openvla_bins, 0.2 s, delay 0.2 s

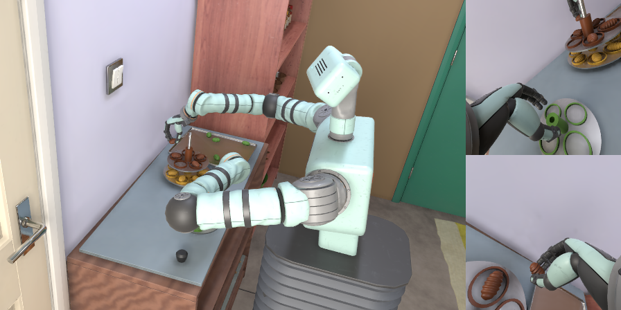R -222 -58 1700, -12 86 49, -85 -34 40, 17, tips 13 24 105, 17 54 105, 4 52 106. L -101 146 1451, -9 78 62, 96 22 -14, 45, tips 13 -10 104, 18 -68 105, 3 -68 105. Base. Camera 948, 12 -86 -50

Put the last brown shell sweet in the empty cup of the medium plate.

133 138 107 129 126 126 6 128 128 128 128 128 128 128 128 128 128 128 128 128 128 128 143 128 128 128 128 128 128 128 128 128 128 128 128
